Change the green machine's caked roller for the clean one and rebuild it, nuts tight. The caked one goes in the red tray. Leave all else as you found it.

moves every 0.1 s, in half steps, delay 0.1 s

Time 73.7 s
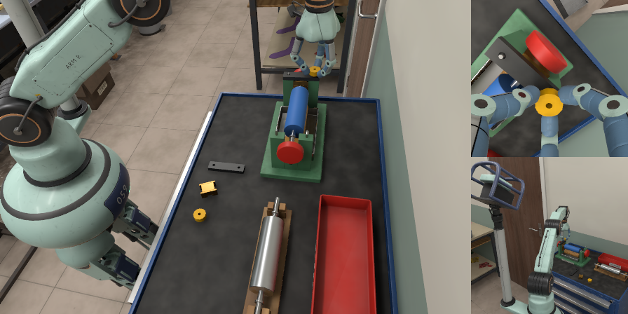C547 R536619420500600500599500515022t500481646i516509647m484510646e451556402

R500498497500382500500
R500500497500382500500
R500498497500382500500
R500498497499384498500
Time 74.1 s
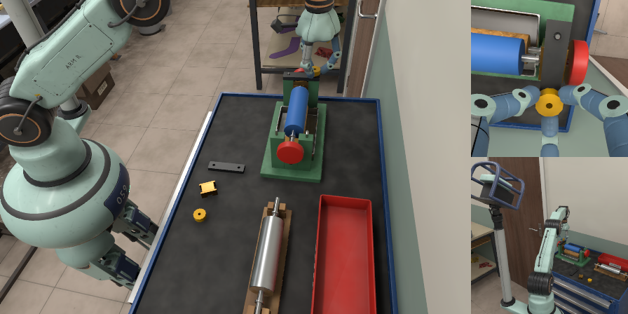C547 R535619420500600500550500587022t500481646i516509647m484510646e451556402

R500500497499384498500
R500498497500382500500
R502498499500380500500
R502500499499380498500
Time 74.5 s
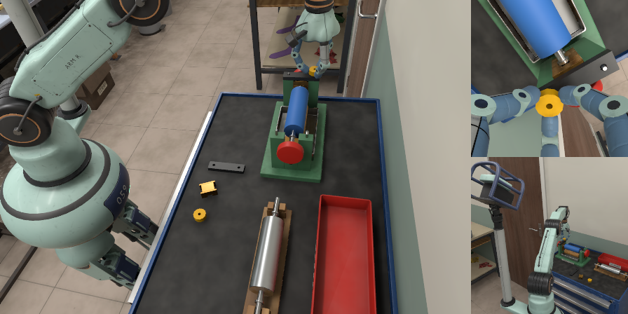C547 R535619420500600500454500589022t500481646i516510647m483510646e451556402

R500498500499382498500
R500498500500382500500
R502500499500390500500
R500500500500434500500
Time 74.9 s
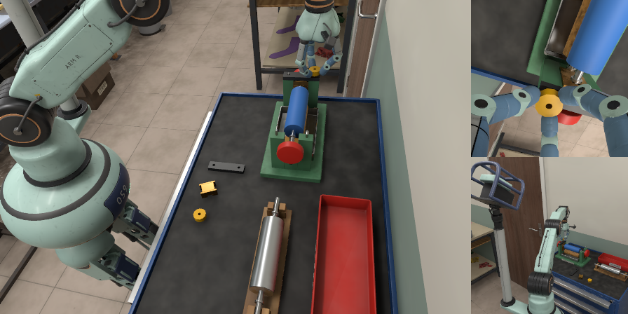C547 R535619420500600500405500530022t500481646i516510646m483510646e451556402

R500498500500474500500
hold
hold
hold
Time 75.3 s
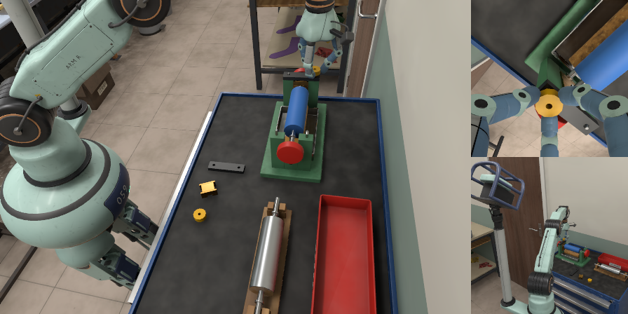C547 R536619420500600500400500500022t500481646i516510646m483510646e451556402

hold
hold
Rt500510496i487490493m513491493
R500498500
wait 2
R500498500500502500500t500505498i493495497m507496497
R500498500500510500500t500501500i499500500m501500500
R500498500500550500500t500498500i502501500m498501500
R500498500500594500500t500496500i503502500m496502500
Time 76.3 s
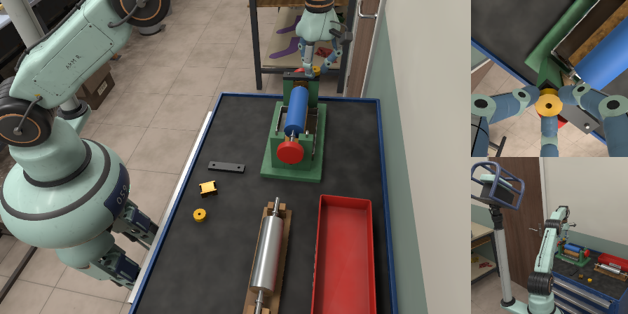C547 R535619420500600500400500509024t500480647i517509647m482511647e451556402

R500500500500614500500t500496499i503502499
R500500500500620500500m497501500
R500500500500620500500i503502500m499500500
R500500500500618500500t500499500m499500500
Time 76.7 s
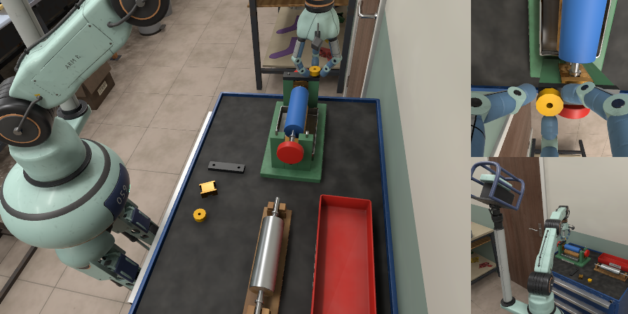C547 R536619420500600500433500574031t500476646i520511646m479512647e451556402

R500500500500618500500
R500500500500618500500
R500500500501618502500
R500500500501620502500
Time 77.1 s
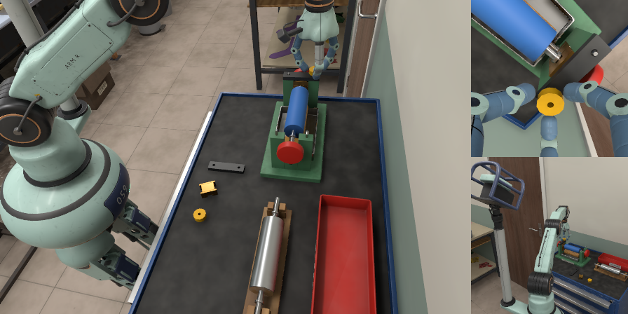C547 R536619420501600500515500599034t500475646i522512647m478512647e451556402

R500500500500620500500
R500500500500620500500
R500500500500618500500
R500502500500618500500
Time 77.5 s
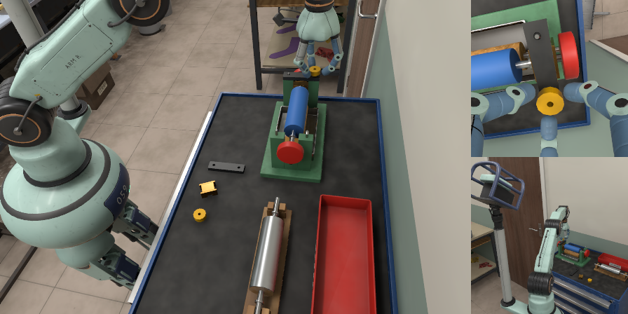C547 R535619420500600500587500549034t500475646i522512647m478512647e451556402

R500500500500620500500
R500500500500618500500
R500500500500618500500
R500500500500618500500
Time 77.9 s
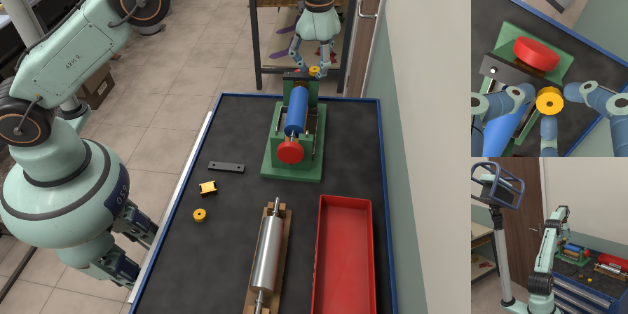C547 R535619420500600500588500452034t500475646i522512647m478512647e451557402

R500500500500616500500
R500500500502616499500
R500500500502620499500
R500500500500618500500
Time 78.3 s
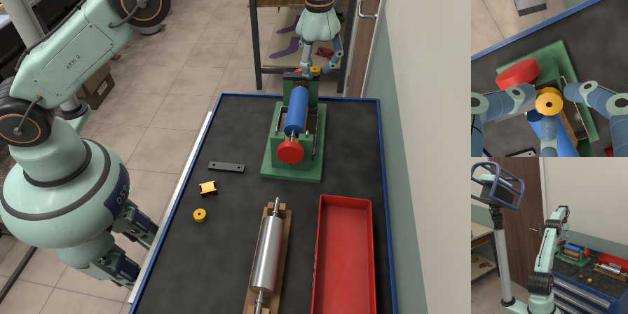C547 R536619420500600500518500402034t500475646i522512647m478512647e451556402

R500500500500618500500
R500500500500620500500
R500500500500618500500
R500500500500610500500
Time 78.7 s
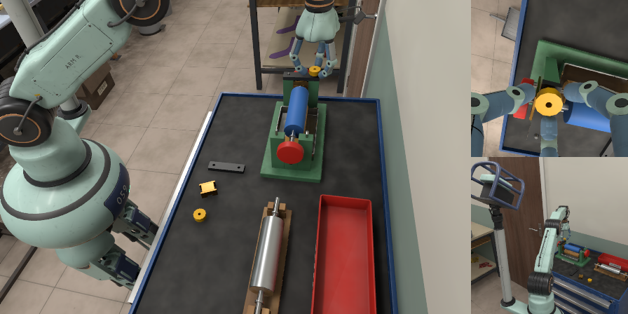C547 R535619420500600500434500425034t500475646i522512647m478512647e451556402

R500500500500568500500
R500500500500524500500
hold
hold
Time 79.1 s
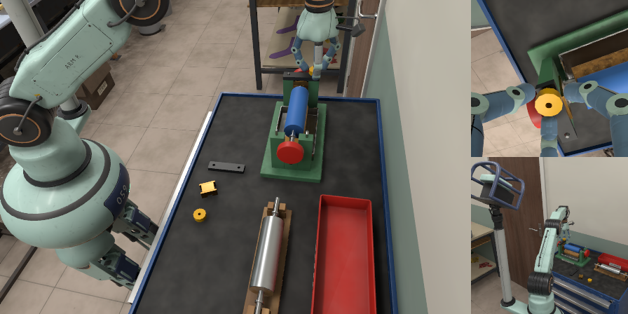C547 R536619420500600500409500458034t500475646i522512647m478512647e451556402

hold
Rt500504501i495497500m505498500
R500498500500498500500
R500500500500496500500t500504500m505498500
R500500500t500506500i495497500m505497500
R500500500500498500500t500504500i495497500m501500500
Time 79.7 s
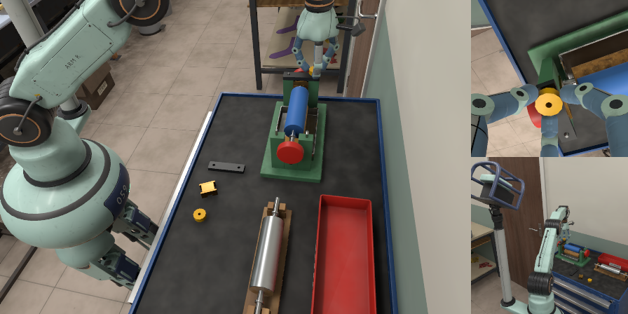C547 R535619420500600500410500456026t500479647i517510647m482510647e451556402

R500500500500490500500t500504498i495497497m505497497
R500500500500448500500t500508496i490494494m511494494
R500502500500406500500
R500500500500386500500t500508496i490494495m511494495
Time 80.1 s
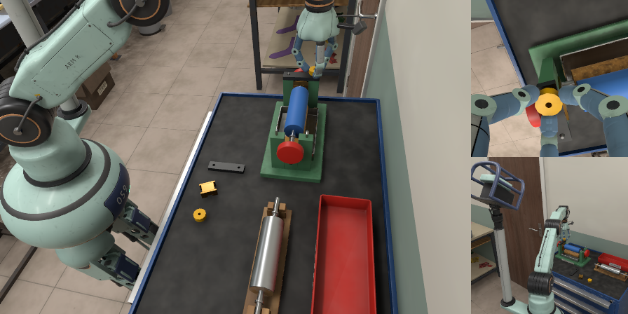C547 R536619420500600500419500441023t500480647i516510647m482510647e451556402

R500498500500382500500t500509496i489493494m512494494
R500500500500382500500t500510495i488492493m514493493
R499500498500380500500t500511495i487492493
R499498498500382500500
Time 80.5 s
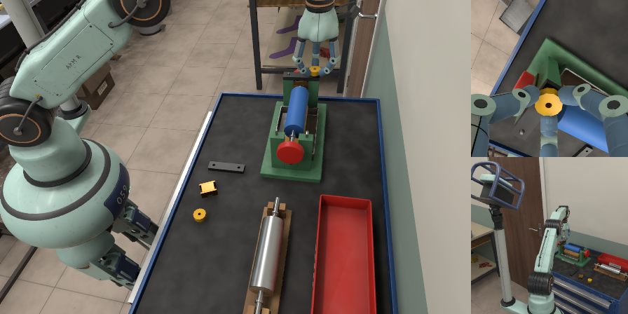C547 R536619420500600500493500400022t500480646i516509646m483509646e451556402

R499498498500382500500
R499498498500382500500
R499498498500382500500
R499498498500382500500
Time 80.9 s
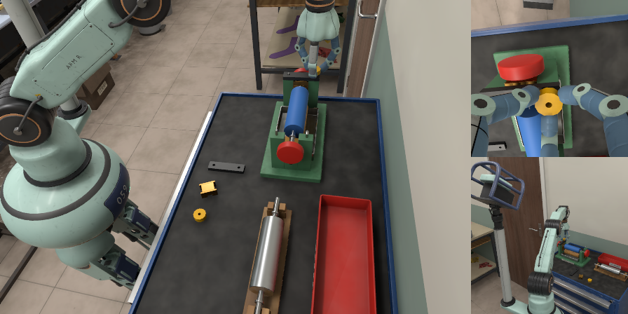C547 R536619420500600500581500441022t500480646i516509646m484510646e451557402

R499498498500382500500
R499498498500382500500
R499498498500382500500
R499498498500382500500
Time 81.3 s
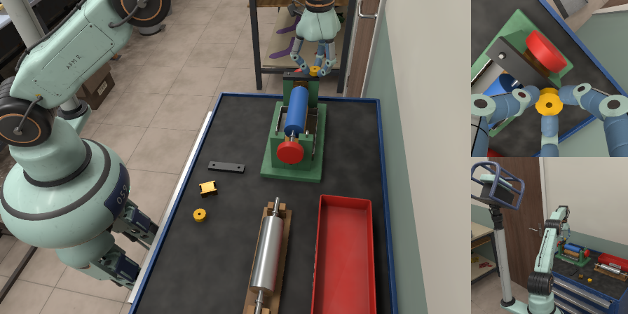C547 R536619420500600500597500525022t500481646i516509646m484510646e451557402

R499498498500380500500
R500498497500380500500
R500498497499382498500
R499498498499382498500
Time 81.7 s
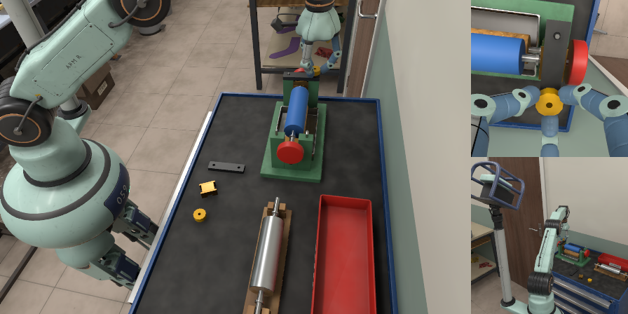C547 R536619420500600500551500586022t500481646i516509646m484510646e451557402

R499498498500382500500
R500498497500382500500
R502498499500382500500
R500498500500382500500
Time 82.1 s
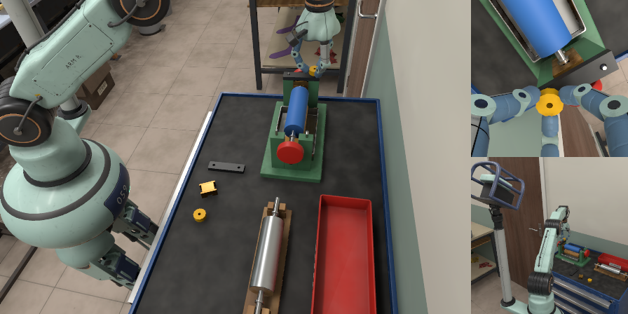C547 R535619420500600500454500589022t500481646i516510646m483510646e451556402

R500500500500384500500
R500498500499382498500
R499498498499390498500
R499500498500432500500
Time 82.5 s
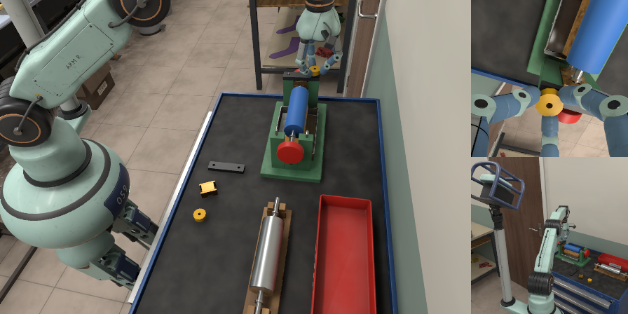C547 R536619420500600500405500531022t500481646i516510646m483510646e451556402

R500500500500476500500
hold
hold
Rt500506497i491495495m509495496
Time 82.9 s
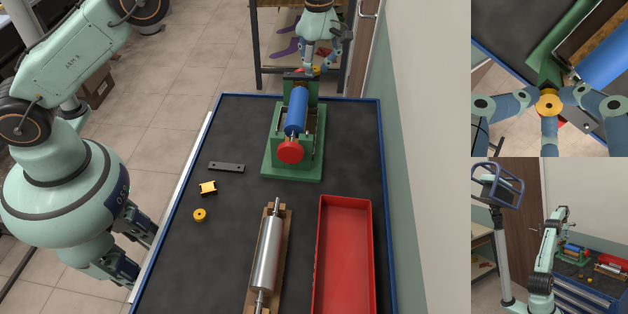C547 R535619420500600500400500501022t500481646i516509646m483510646e451556402

R500498500500510500500t500502499i497498499m503498499
R500498500500552500500t500499500i501501500m499501500
R502500499500596500500t500497500i503502500m497501500
R500500500500614500500t500496500i503503500m496502500
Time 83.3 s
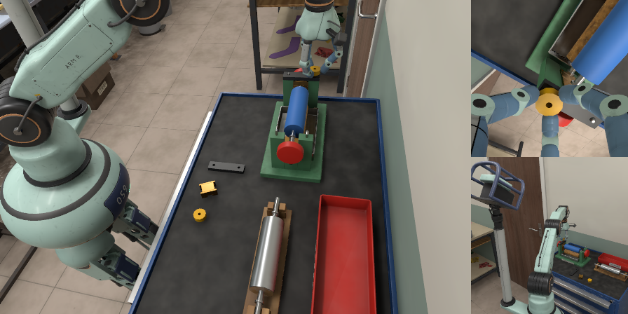C547 R536619420500600500407500537026t500479646i518510647m482512647e451556402

R500500500500618500500
R500500500500620500500i503502500
R500500500500618500500m499500500
R500500500500618500500t500499500
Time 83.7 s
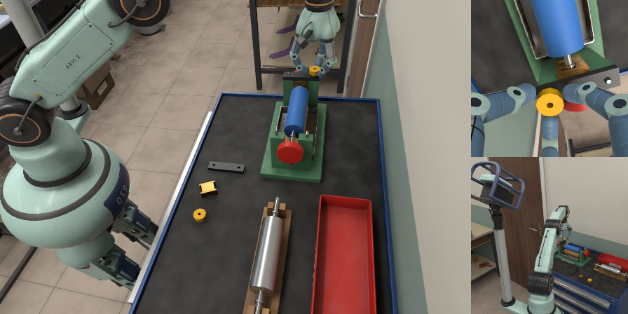C547 R536619420500600500470500596033t500476646i521513647m479513647e451556402

R500500500500620500500
R500500500500618500500
R500500500500618500500
R500500500500620500500
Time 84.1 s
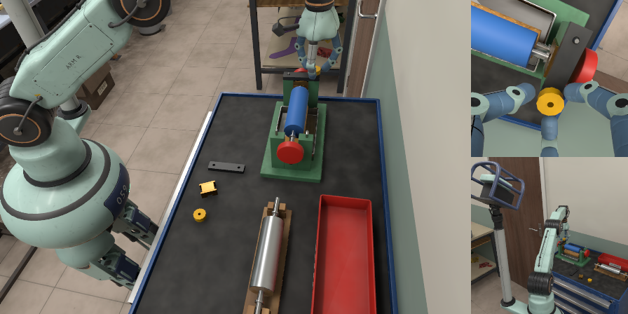C547 R536619420500600499547501588034t500475646i522513647m479512647e451557402

R500500500500620500500
R500500500500618500500
R500500500502620499500
R500500500502620499500
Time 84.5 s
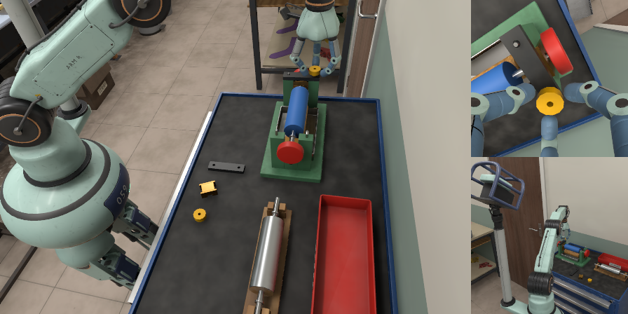C547 R536619420500600500600500507034t500475646i522513647m479512647e451556402

R499500498500618500500
R500500500500618500500
R500500500500618500500
R500500500500618500500
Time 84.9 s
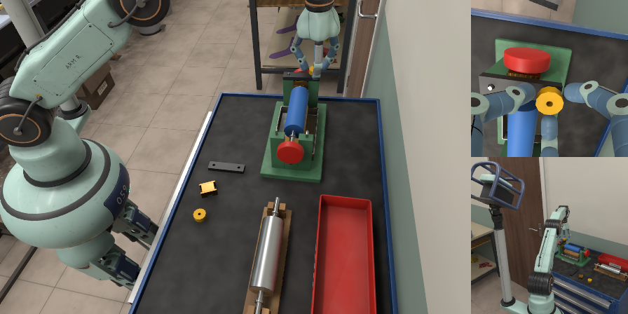C547 R535619420500600500576500435034t500475646i522513647m479512647e451556402

R500500500500620500500
R500500500500620500500
R500500500500618500500
R500500500500618500500
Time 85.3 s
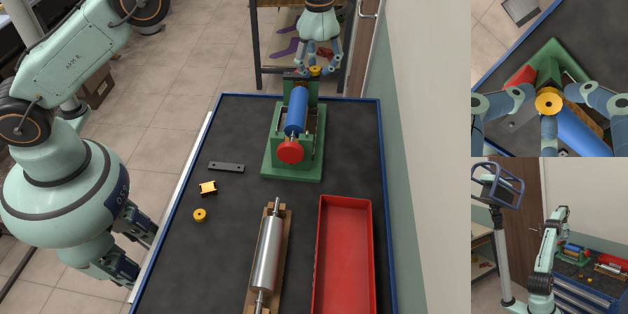C547 R535619420500600500496500400034t500475646i522513647m479512647e451556402

R500500500500618500500
R500500500500620500500
R500500500500610500500
R500500500500568500500
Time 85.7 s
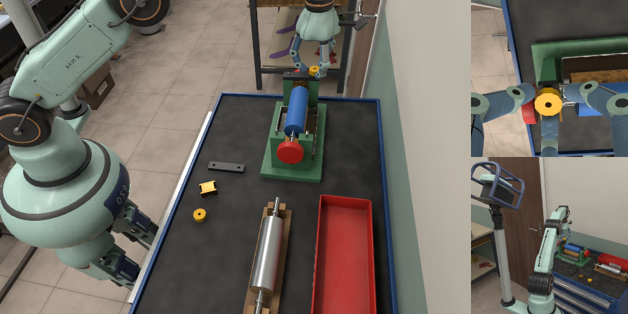C547 R535619420500600500420500440034t500475646i522513647m479512647e451556402

hold
hold
hold
Rt500504500i496497500m505497500
R500500500500498500500
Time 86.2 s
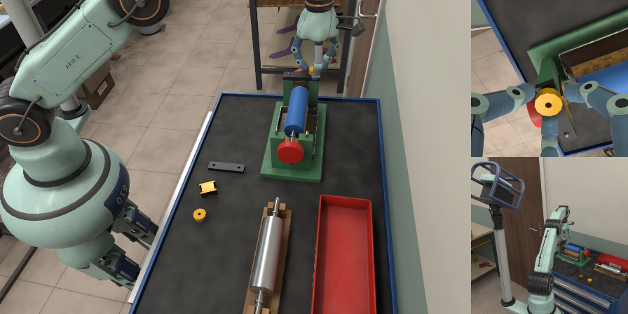C547 R535619420500600500410500457033t500476646i521513647m479512647e451556402

Rt500504500i496497500
R500500500500498500500t500505500i495497500m501500500
R500500500500496500500t500499500
R500500500500488500500t500501500i499499500m502499499
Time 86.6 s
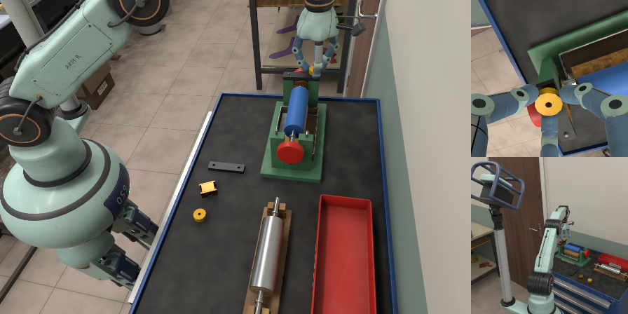C547 R535619420500600500410500456025t500479647i517510647m482511647e451556402

R500500500500448500500t500505498i494497497m508495497
R500500500500406500500t500509496i491494494m512493494
R500500500500386500500t500509496i490493494m512493494
R500500500500382500500t500510496i490492494m512493494
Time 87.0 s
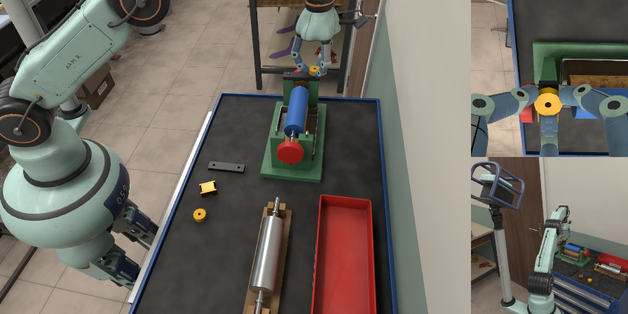C547 R536619420500600500451500413023t500479646i516510646m483509646e451556402

R500500500500382500500t500511496i489492494m513493494
R500500500500382500500t500511495i488491493m514492493
R500498500500380500500
R498498501500380500500
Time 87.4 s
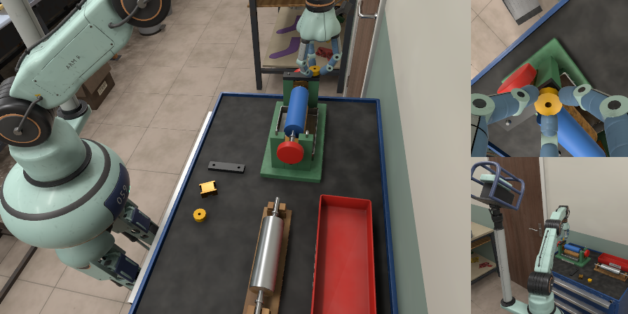C547 R536619420500600500537500407023t500479646i516510646m484509646e451557402

R498500501500382500500
R499498498500382500500
R499498498500384500500
R499500498500382500500
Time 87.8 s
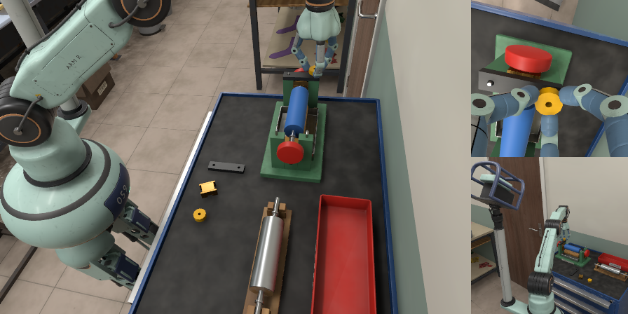C547 R536619420500600500596500471023t500480646i516510646m484509646e451557402

R499498498500382500500i488489493m512492494
R499498498500380500500
R499500498500382500500
R499498498500382500500
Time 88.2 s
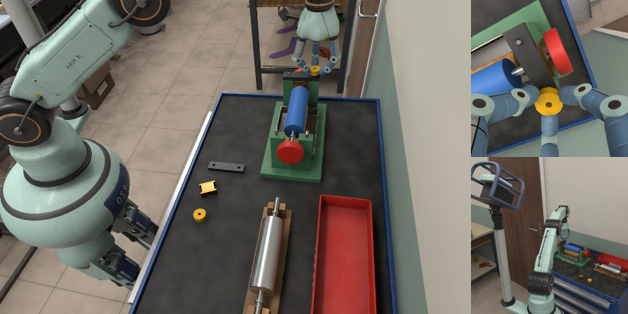C547 R536619420500600500582500557023t500480646i516510646m484510646e451556402

R499498498500384500500
R498500497500384500500
R499500496500382500500
R500498497499382498500
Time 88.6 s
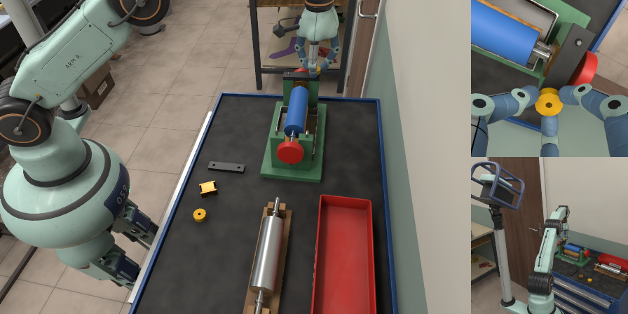C547 R535619420500600500520500598023t500480646i516510646m484510647e451556402

R500498497499380498500
R500500497500380500500
R500500497498382501500
R500498497499382498500
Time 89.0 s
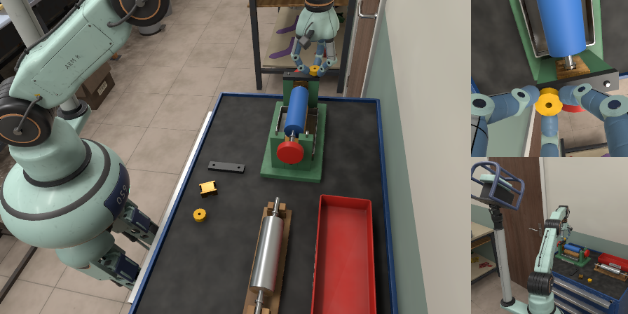C547 R535619420500600500428500569023t500480646i516509646m483510647e451556402

R502498499500382500500
R502500499500390500500
R502500499500430500500
hold
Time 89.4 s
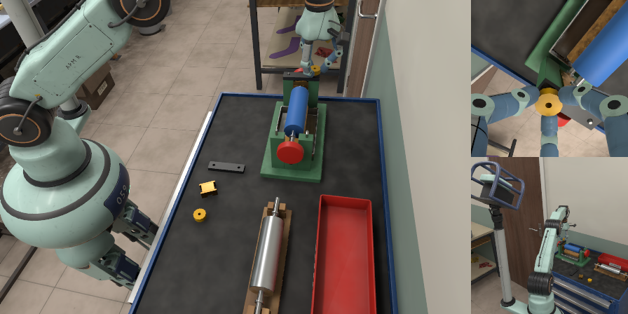C547 R535618420500600500400500505023t500480646i516509646m483509647e451556402

R502500499500496500500
hold
hold
R502500499499502498500t500508497i492492495m511494495
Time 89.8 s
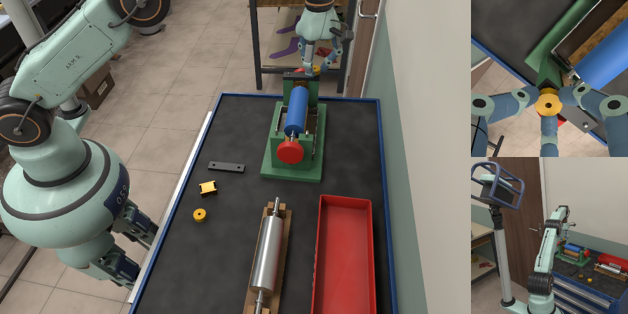C547 R535618420500600500400500500023t500480646i516509646m483509647e451557402

R502500499499512498500t500503499i497497499m504498499
R500500500500552500500t500499500i501501500m499500500
R502500499500596500500t500497500i503502500m497501500
R502500499500614500500t500496500i503502500m496501500
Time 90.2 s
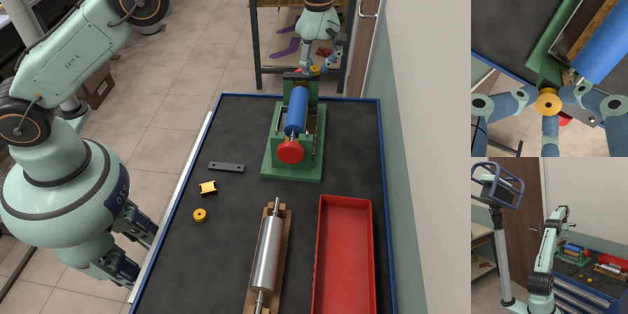C547 R535618420500600500407500538026t500479646i518510647m482511647e451556402

R500500500500618500500t500497500
R500500500500620500500t500499500
R500500500500618500500i502501500m498501500
R500500500500618500500m499501499
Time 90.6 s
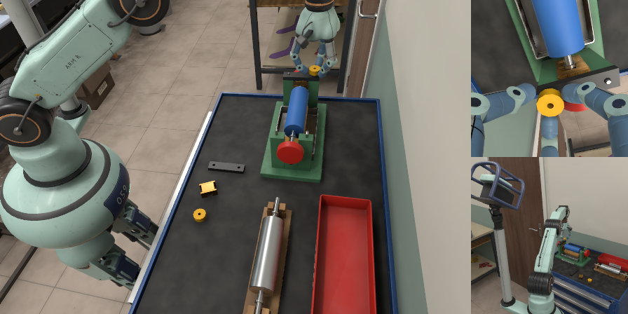C547 R536618420500600500472500596032t500476646i520512647m479512647e451556402

R500500500500616500500t500499500
R498500501500620500500
R498500501500618500500
R500500500500618500500i501500500
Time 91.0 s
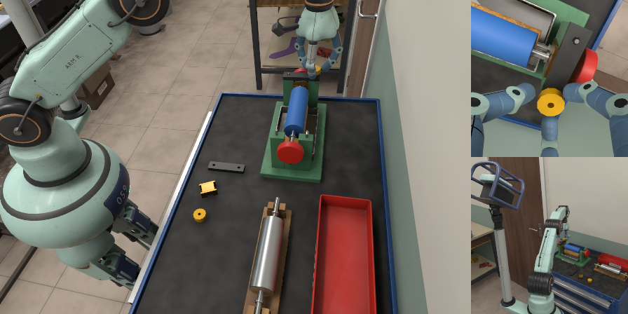C547 R535618420500600499556500583034t500475646i521512647m478513646e451556402

R502500499500620500500
R500500500500620500500
R500500500502618499500
R500500500502618499500
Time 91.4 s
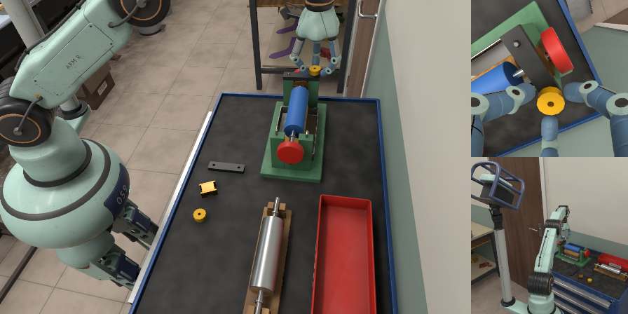C547 R535618420500600499598500518034t500475646i522512647m478513646e451556402

R500500500500618500500
R500500500500618500500
R500500500500618500500
R500500500500620500500
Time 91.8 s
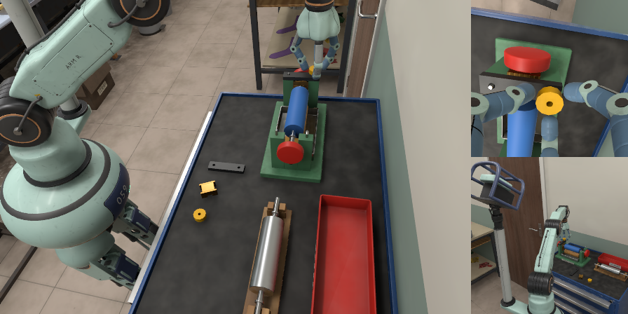C547 R535618420500600500575500434034t500475646i522512647m478513646e451556402

R500500500500618500500
R500500500500618500500
R500500500500616500500
R500500500500620500500
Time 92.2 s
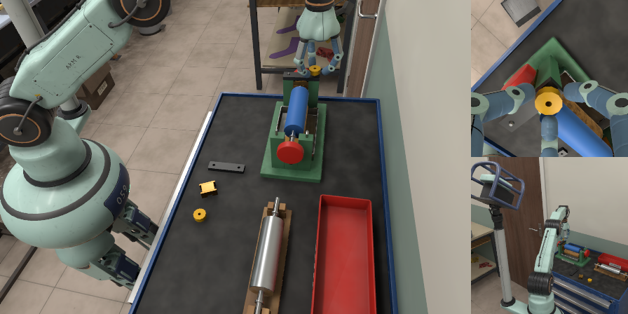C547 R535618420500600500496500400034t500475646i522512647m478513646e451556402

R500500500500620500500
R500500500500620500500
R500500500500610500500
R500500500500566500500
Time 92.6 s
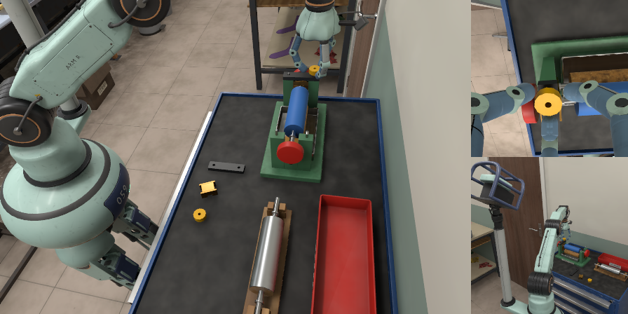C547 R535618420500600500420500441034t500475646i522512647m478513646e451556402

R500500500500524500500
hold
hold
R500500500499498498500t500504500i495498500m504498500
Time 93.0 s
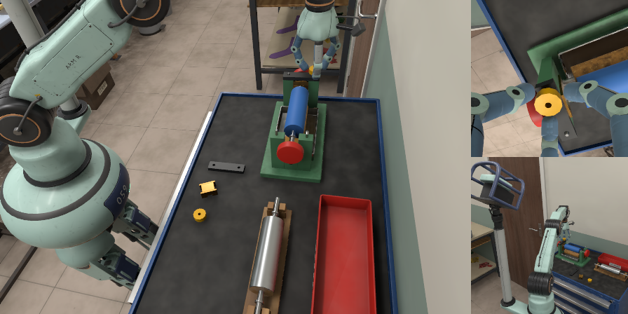C547 R535618420500600500409500458034t500475646i522512647m478513646e451556402

hold
R500500500500496500500t500504500m504498500
Rt500504500i495497500m504497500
R500500500500498500500t500499500i496497500m504497500
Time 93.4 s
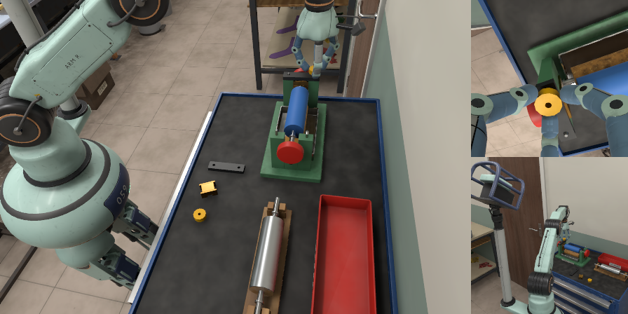C547 R535618420500600500410500456027t500478647i517510647m482511646e451556402

R500500500500490500500t500499500i498498500m499500500
R500500500500448500500t500505498i495497497m505497497
R501500502500406500500t500509497i490494495m510494495
R501500502500386500500t500510497i490494494m511494495
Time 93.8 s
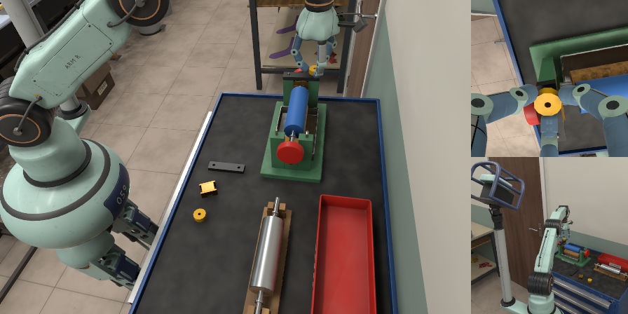C547 R535618420500600500425500433024t500479646i515510647m482510646e451556402

R500500500500382500500t500509496i489492493m512494494
R500500500500380500500t500510496i488491493m513493494
R498500501500382500500
R498498501500382500500i488491493
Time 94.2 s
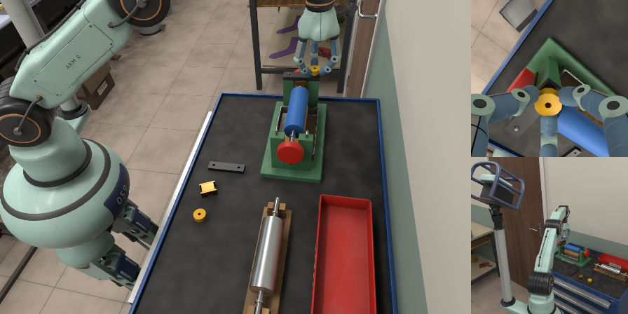C547 R536618420500600500516500401022t500480646i515510646m483509646e451556402

R497498500500382500500
R499500498500382500500
R499498498500382500500
R499498498500382500500
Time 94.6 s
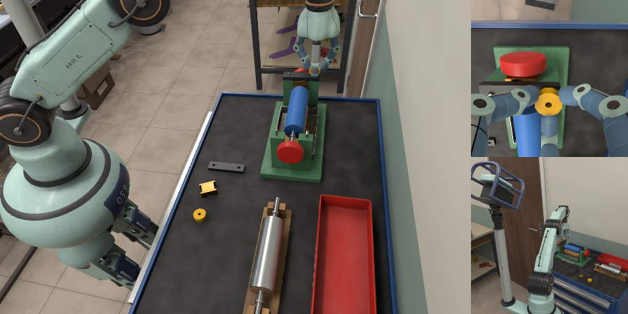C547 R536618420500600500581500441022t500480646i516509646m484509646e451556402

R499500498500382500500
R499500498500380500500
R499498498498380501500
R499498498498384501500
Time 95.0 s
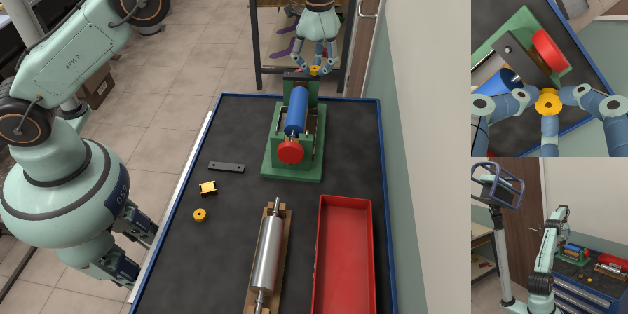C547 R536618420500600500593500536022t500480646i516509646m484510646e451557402

R499500498500382500500
R499500498500382500500
R499500498500382500500
R500500497500382500500
